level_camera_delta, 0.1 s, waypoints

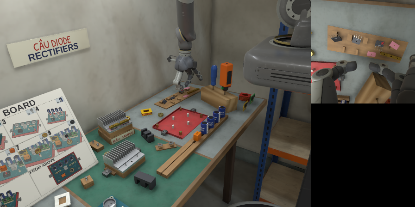R 116 495 1173, -5 100 4, 62 0 79, 30, tips 0 -28 158, 30 125 156, 0 25 160, -30 125 156. Base. Camera 570, -3 44 90, 100 7 0

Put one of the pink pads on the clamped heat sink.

R504502511500500500501t500500500i500499500m500501500r500499500 B500500500
